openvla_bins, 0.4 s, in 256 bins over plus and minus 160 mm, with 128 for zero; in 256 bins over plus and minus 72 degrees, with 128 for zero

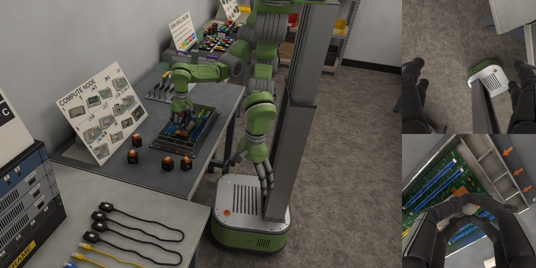R -88 -36 1418, -3 81 59, -83 30 -47, 0, tips 19 -3 145, 18 5 145, -18 5 145, -18 -3 145. L 148 136 1002, -4 81 58, -73 -42 53, 126, tips 18 74 147, 18 -74 147, -18 -74 147, -18 74 147. Base. Camera 863, 4 -81 -58

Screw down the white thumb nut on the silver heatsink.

128 128 128 125 168 156 0 128 106 145 128 154 155 128 155 155 128 101 155 128 128 128 128 128 128 255 128 128 128 128 128 128 128 128 128 128 128 128 128 128 128
